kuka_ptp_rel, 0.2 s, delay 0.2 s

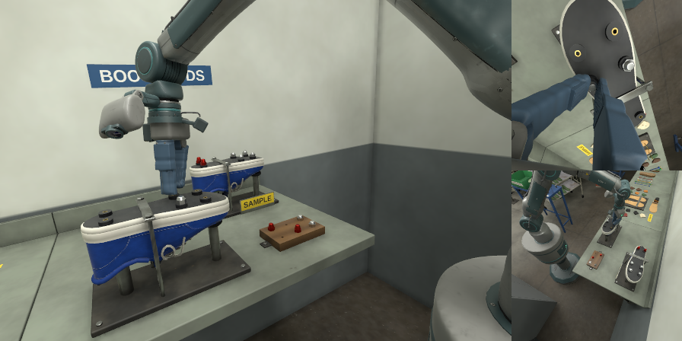R joints -18 35 81 8 66 -20, 604 221 194, -8 11 -99, -56 81 14, 12. Torso joints 135. Camera 88 420 353, 74 -63 -25, -66 -75 -7

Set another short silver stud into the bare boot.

PTP_REL {A1 -0.47, A2 -1.58, A3 2.74, A4 -1.39, A5 -4.41, A6 26.64}
GRIP(9.8)
